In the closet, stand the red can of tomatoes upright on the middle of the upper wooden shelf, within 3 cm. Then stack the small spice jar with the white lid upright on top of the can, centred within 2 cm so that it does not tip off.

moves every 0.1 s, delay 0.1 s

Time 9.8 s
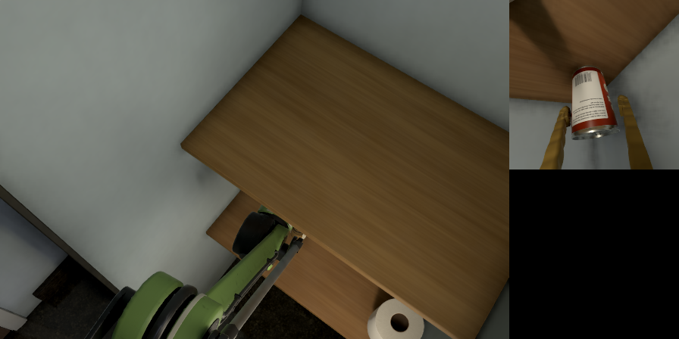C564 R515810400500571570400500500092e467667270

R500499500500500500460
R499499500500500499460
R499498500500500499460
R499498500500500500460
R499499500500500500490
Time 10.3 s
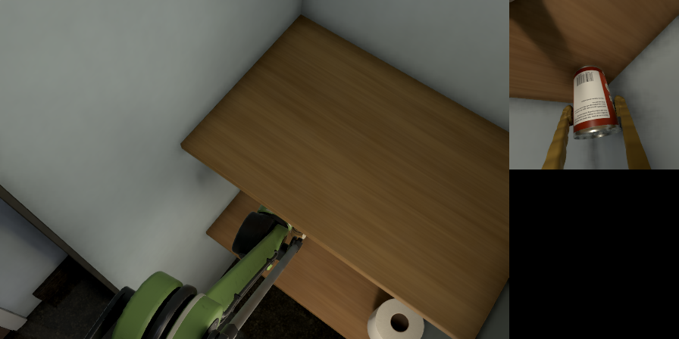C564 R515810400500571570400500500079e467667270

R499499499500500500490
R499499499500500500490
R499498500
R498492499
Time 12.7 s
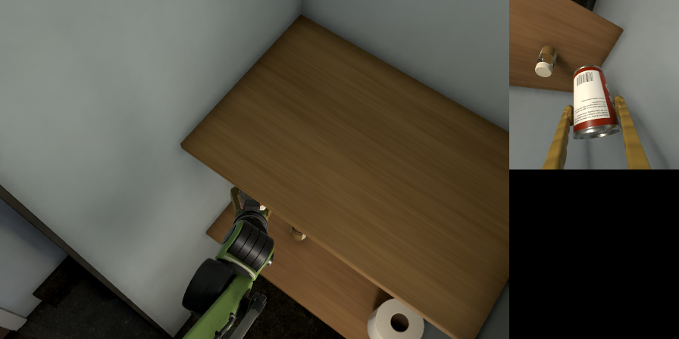C564 R498768359506571570400500508078e441634222

R487461463501502500500
R487460464500502500500
R488459465500503500500
R489458466501503500500
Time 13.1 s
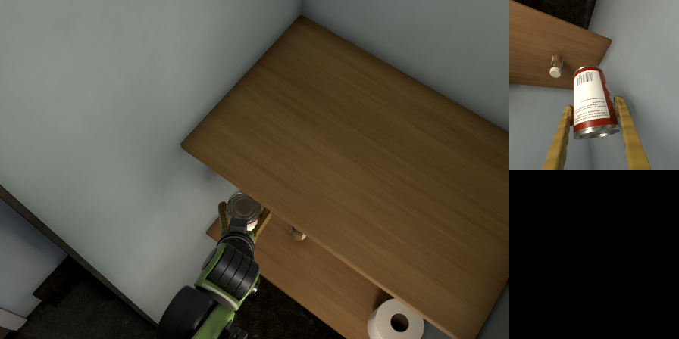C564 R492749341509571569401500513078e427629196

R490457467501502500500
R491456469501502500500
R492455470501503499500
R494454471500503499500
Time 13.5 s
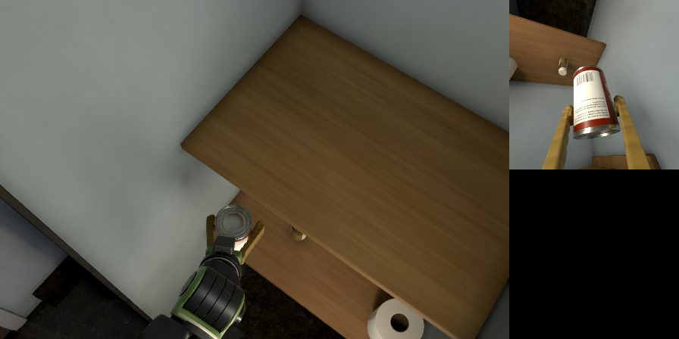C564 R489732329511571569401500516078e412632171

R496452473500503500500
R499451477501503500500
R502449480501503500500
R505448484501503500500
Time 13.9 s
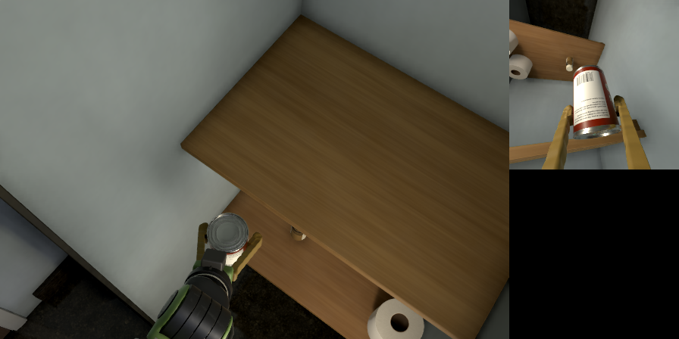C564 R489708317514571569402499521078e400637155

R508448488501503500500
R513448492500503499500
R518449496500503499500
R524455503501503500500
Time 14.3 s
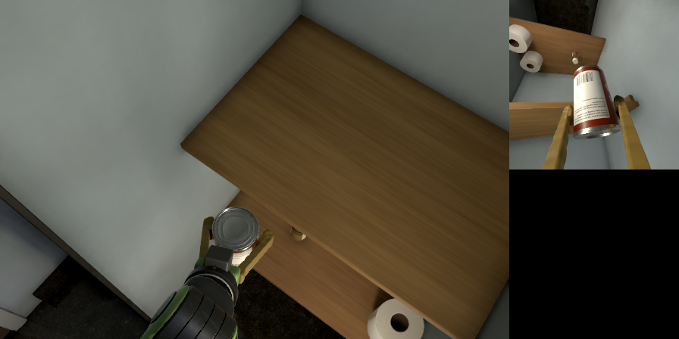C564 R496685314517571568403499525078e396639154

R530461510501504500500
R536471519500504499500
R540480525500504499500
R543490530501504499500
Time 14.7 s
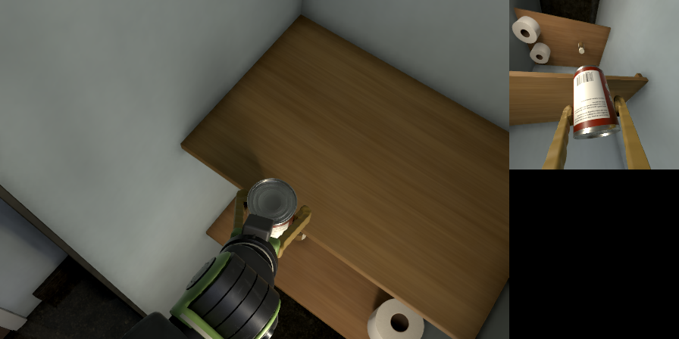C564 R514674323521571567405499530078e404633167

R543496531501503499500
R542500532500503499500
R541503532500503500500
R540505532500503500500
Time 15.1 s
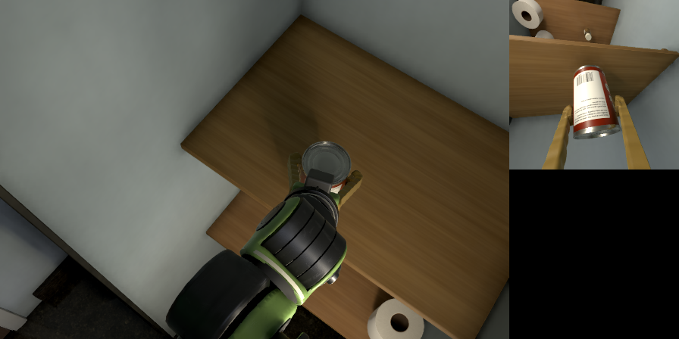C564 R533676337523571566406499534078e418630185

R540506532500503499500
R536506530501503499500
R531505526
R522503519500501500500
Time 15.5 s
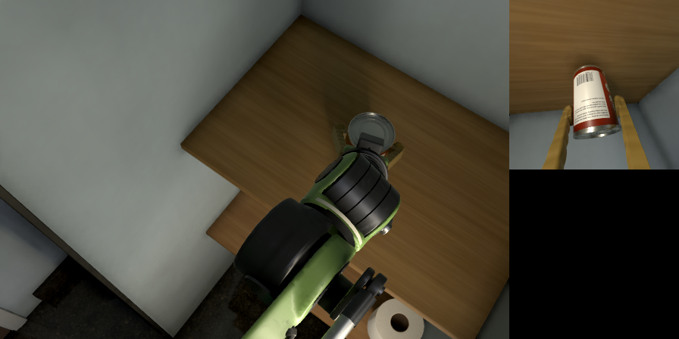C564 R549679350526571566407499537078e431630200

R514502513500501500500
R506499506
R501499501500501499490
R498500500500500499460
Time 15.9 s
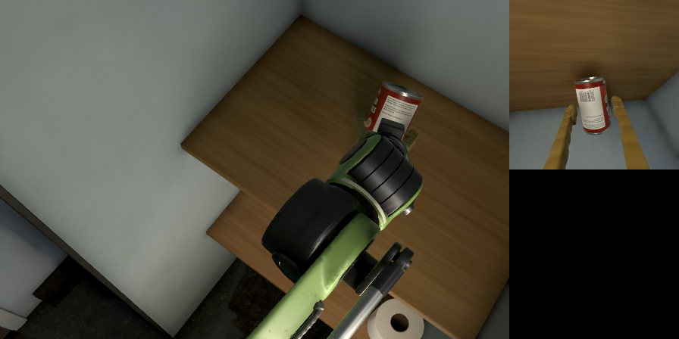C564 R552679352527571565407500538068e435630204

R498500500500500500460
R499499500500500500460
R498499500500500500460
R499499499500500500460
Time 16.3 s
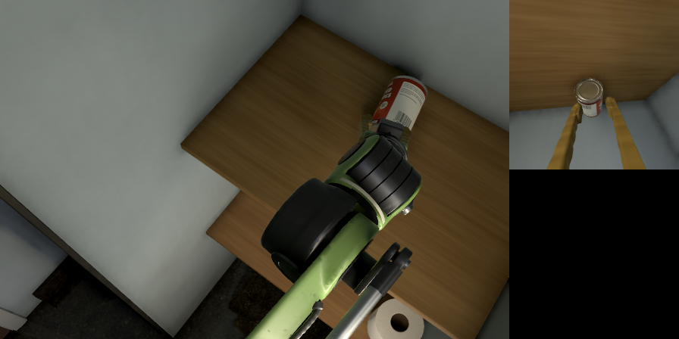C564 R552679352526571565407500538033e435630204

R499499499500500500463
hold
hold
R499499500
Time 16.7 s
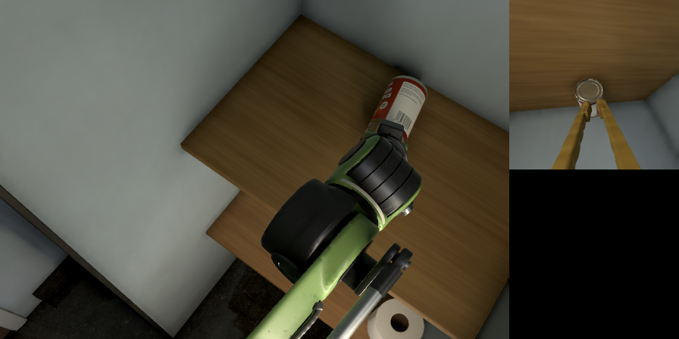C564 R552679352526571565407500538001e435630204

R499499500500500500540
R501498503497501501540
R504497508493502502540
R506497514490502504540
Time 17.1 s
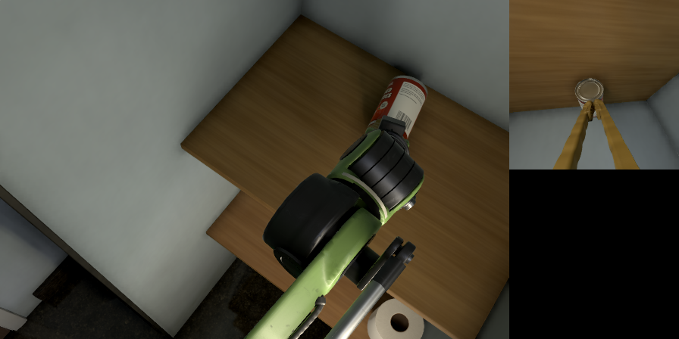C564 R554679355526576560408500539008e438631207

R507497515489503505540
R508498515488503505540
R508499515488503505540
R508501516488503505540
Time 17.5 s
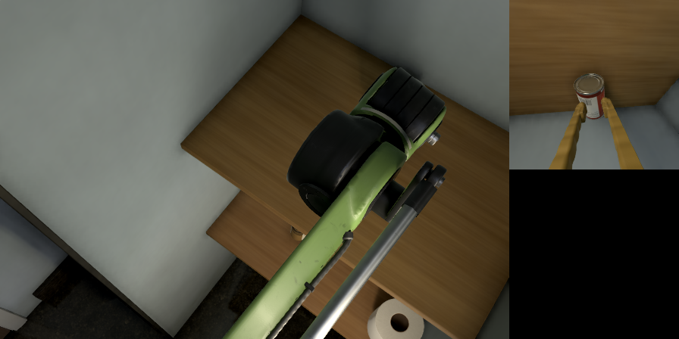C564 R558679361521588543410500543043e449635222

R508503515488502506540
R507506514489502506540
R507509513489502505539
R505510512490501505500
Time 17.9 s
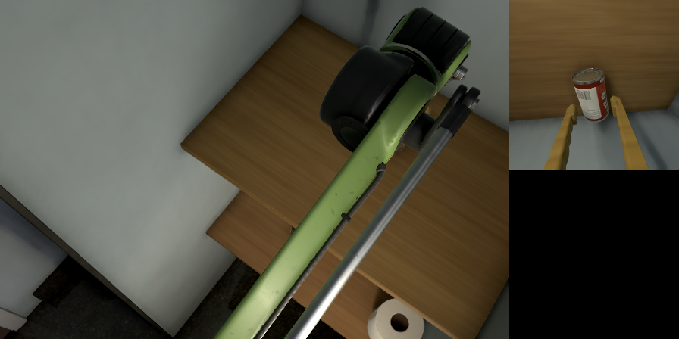C564 R561681367515595529411500546075e462645239

R505513512491501505500
R504514509492501504500
R503515508493500503500
R503515507494500503500
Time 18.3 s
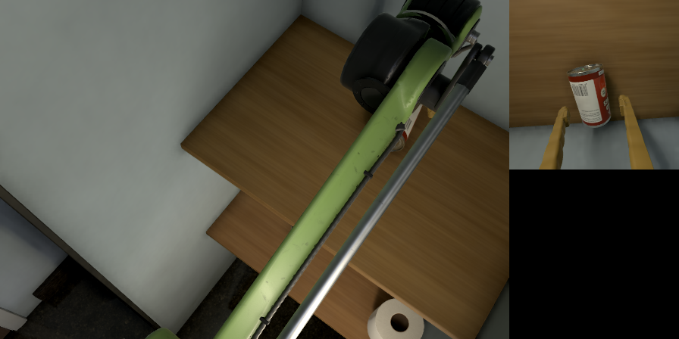C564 R564688371509598516412500547096e471655252

R503517507495501503500
R503517507496501502500
R502515506496500501500
R502514505497500501500
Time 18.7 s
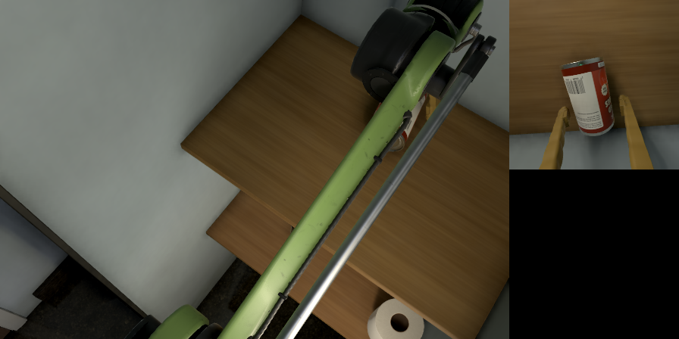C564 R566697375505600509412500547096e476663260

R501512504499500501500
R500508503
hold
R499499500499500500500
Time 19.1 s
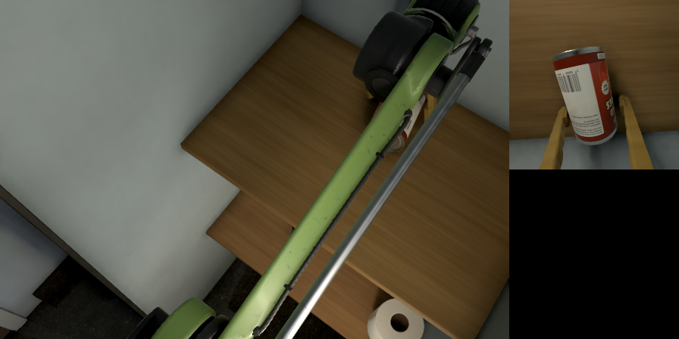C564 R566700376504600508412500547096e477664261

R499498500499500500460
R499499500500500500460
R498498499500500500460
hold
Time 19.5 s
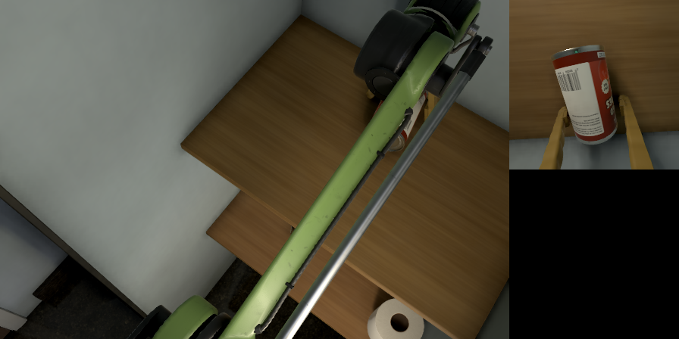C564 R566699376504600507412500547091e477665262

R499499500500500500460
R499499499500500500460
R499499500500500500490
R499499500500500500490
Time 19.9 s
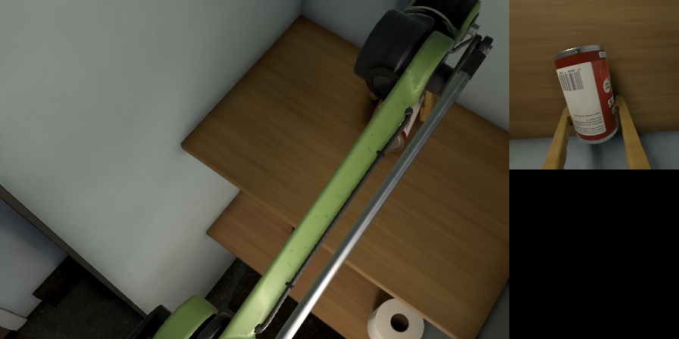C564 R566700376504600507412500547078e477666262

R499499500500500500490
hold
R498498500501500499500
R498495500503500498500
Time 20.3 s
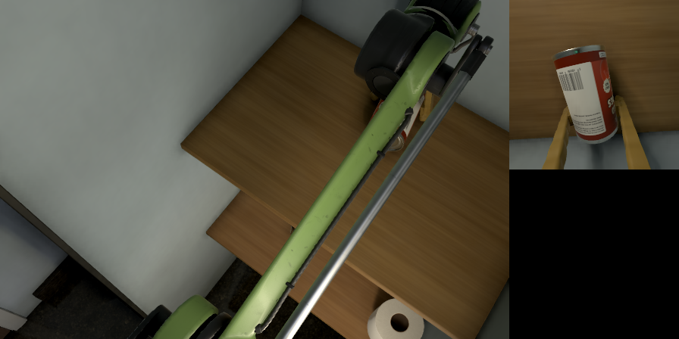C564 R566699376504600508412500547078e477665262

R498491500506499497500
R497484499509499495500
R496480498512499494500
R495477497514499493500
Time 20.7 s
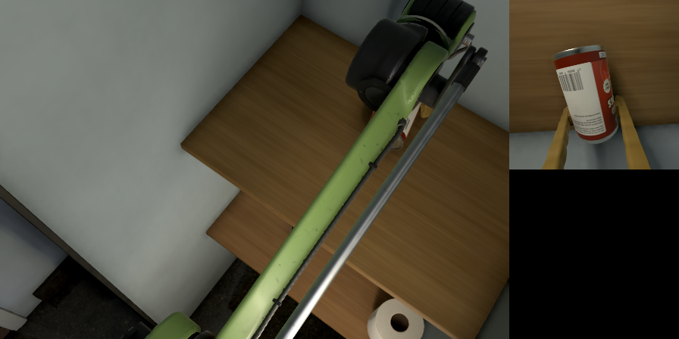C564 R565695376511597521411500546078e470654252

R496476496516499492500
R495477495517499491500
R494479494517499492500
R493481493516499492500
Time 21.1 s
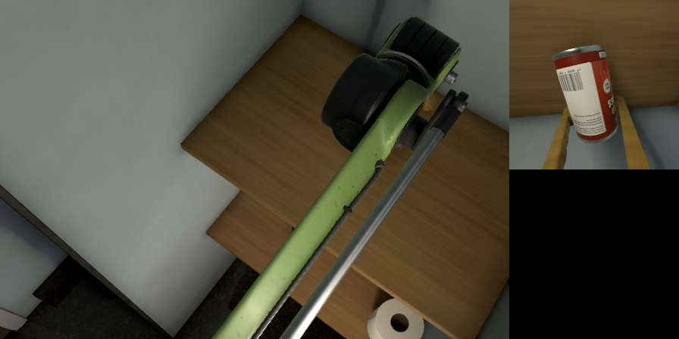C564 R564686374522587545410500545078e458641234

R494482492516498492500
R493483491516498492500
R493485491516499492500
R492487490517499492500
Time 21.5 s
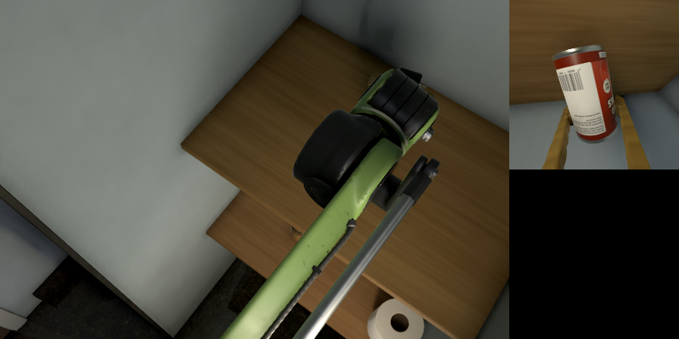C564 R561679371532566568409500542078e446634218

R492488490517499493500
R492489489516498493500
R492490489516498492500
R492491488516499493500
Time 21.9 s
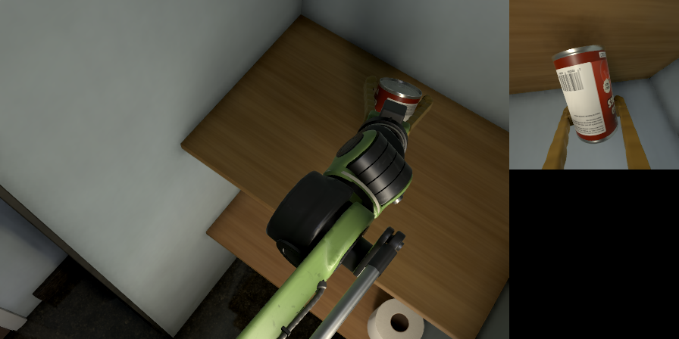C564 R558675366536542583408500540078e437631207

R492492488516499493500
R492494489515499494500
R493495490513499495500
R495496492509499496500
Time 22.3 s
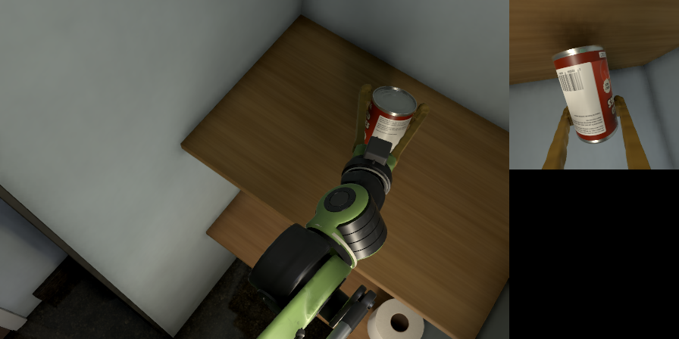C564 R556674362538522590408500539078e433630201

R496497494506499497500
hold
hold
hold
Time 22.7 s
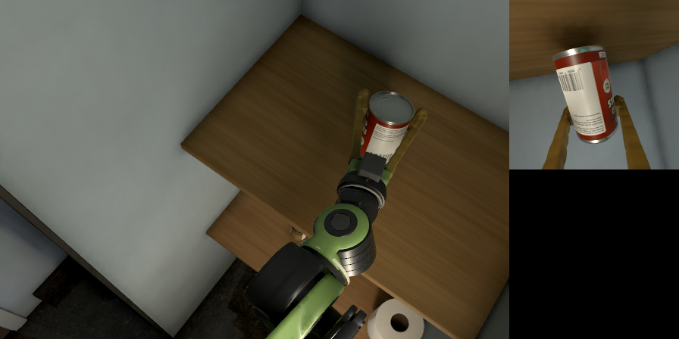C564 R555674361538516591408500539078e432630200

R499501499
R499504499
R499505500
R498504500500500500506
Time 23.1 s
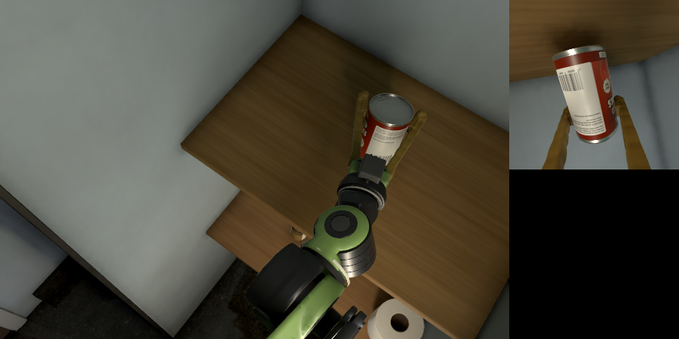C564 R555676361538516591408500539078e432630201

R498502499
hold
hold
R499499499499500500500
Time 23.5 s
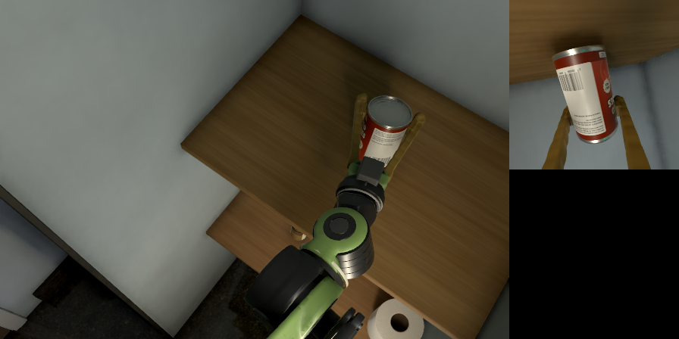C564 R555677361538515591408500539078e433630201

R498500497
R497500495
R496501494
R496501493
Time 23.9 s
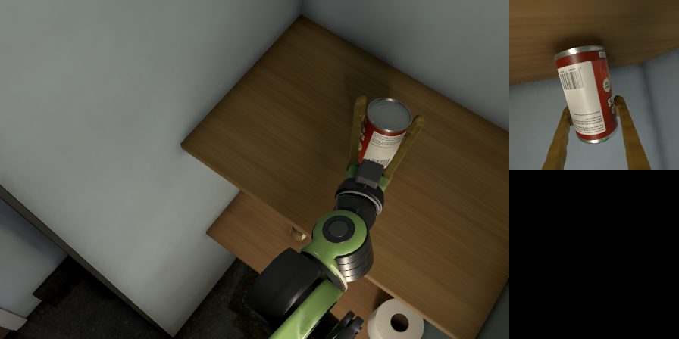C564 R555677359538516591408500539079e432630200

R496501494
R496501494
R496501494
R496501495500500500518
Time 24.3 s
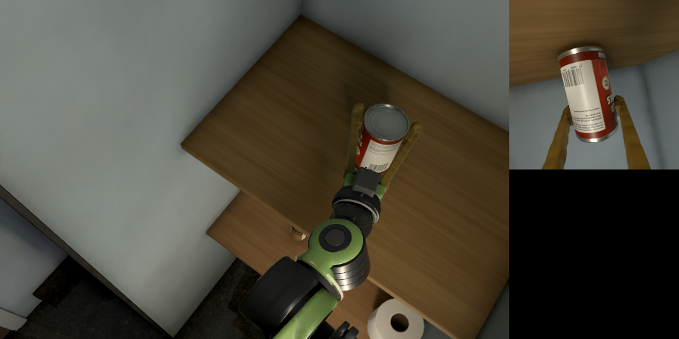C564 R553678356538516591408500539078e430629198

R497500497
hold
R499499500
hold
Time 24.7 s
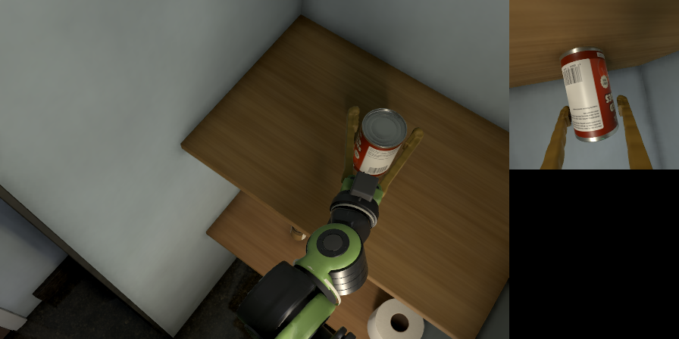C564 R553678355538516591408500539096e429629197

hold
R498499498
R495499491
R491499481
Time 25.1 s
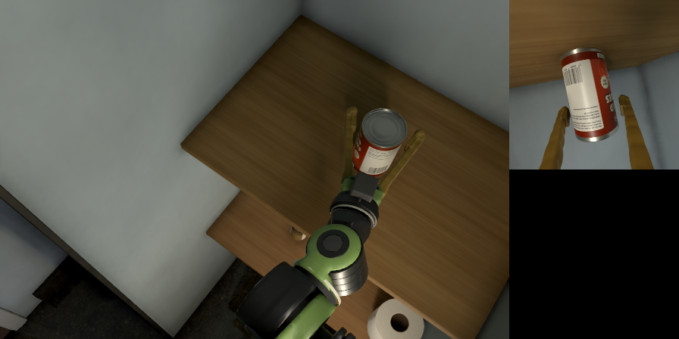C564 R552679354538516591408500539096e428629196

R484499468
R478500457499501501500
R473501452497503501500
R470505453496504501500
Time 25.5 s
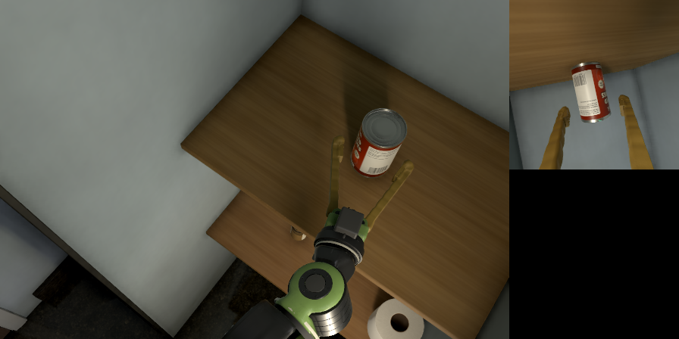C564 R544679337540518590409500540096e415630183

R467508454496504502500
R464511456495504502500
R462515460495505503500
R461521464494506503500
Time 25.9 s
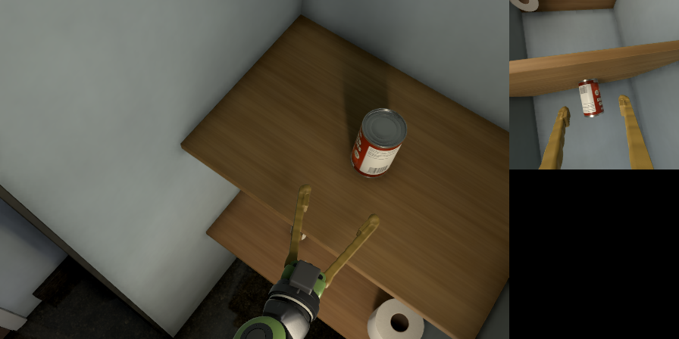C564 R528685317545525586412500547096e396636165

R463529472493505503500
R466537479493505504500
R471545488493505505500
R474550496493505505466
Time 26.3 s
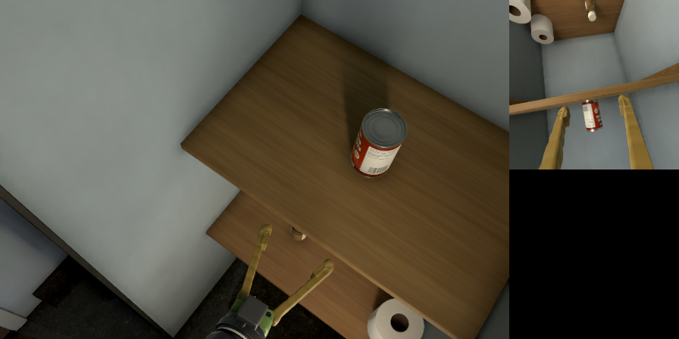C564 R514701307550536579416500553096e389642151

R480554503493504505500
R484555506493503504500
R487555510493503504500
R489554512493503505500
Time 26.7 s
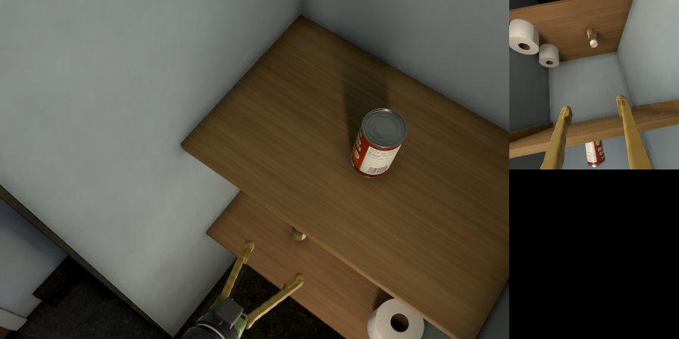C564 R507726310552545573419500558080e401637156

R490554513493503505500
R492552514494502505500
R494549515494502504500
R495546515495502504500
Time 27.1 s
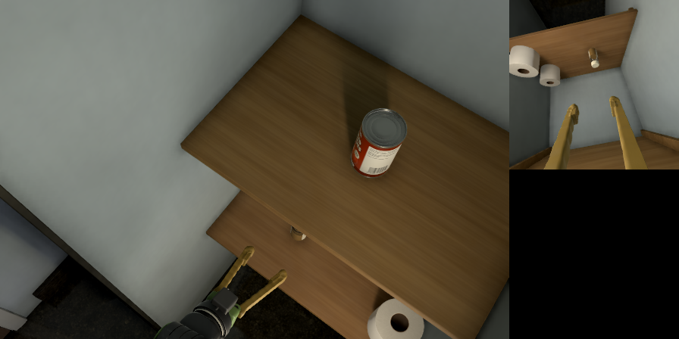C564 R504752317552554566421500562062e417630177

R497544515495501504500
R499543515495501504500
R500542516496501503500
R501539517496501503500
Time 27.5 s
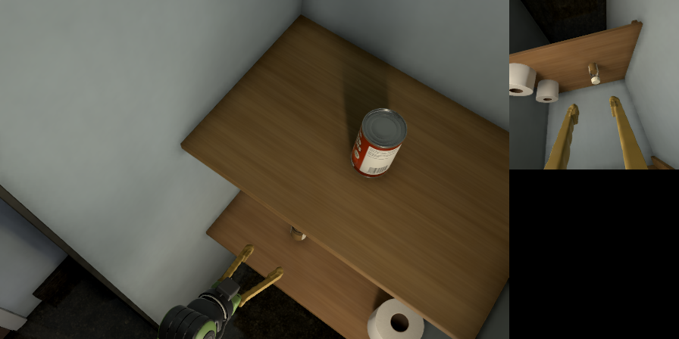C564 R504769323551559563422500563062e430630204

R503539518496501503500
R506538519497501503500
R509538522497501502500
R511534522497501502500
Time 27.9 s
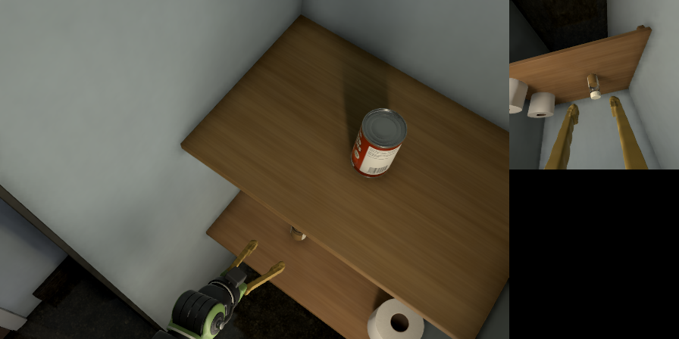C564 R508787332550563560423500564062e442637230

R511525518
R508515511
R503507505
hold
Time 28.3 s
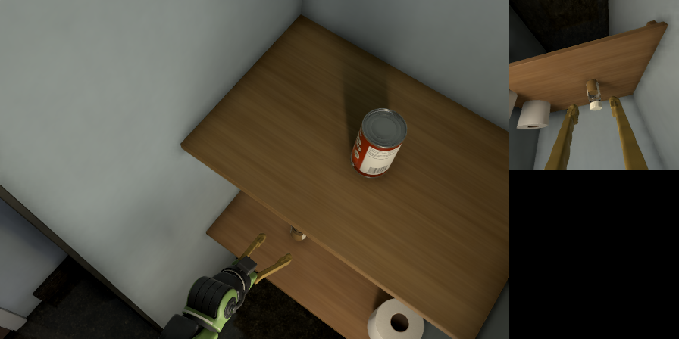C564 R511795337549564559423500564062e448642241

R499498500
hold
hold
R502503505
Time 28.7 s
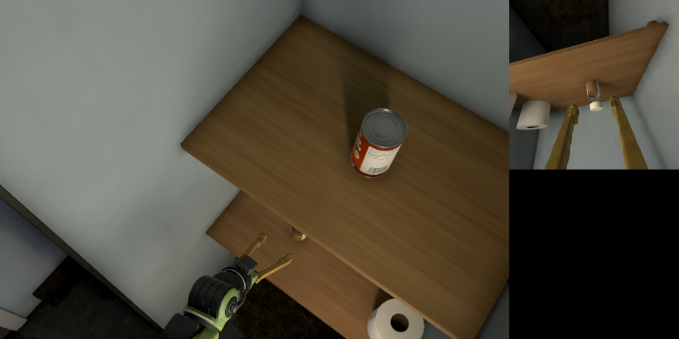C564 R511795337549565558423500564062e448642241

R507509510
R512515515
R515519519
R518523522500501500500
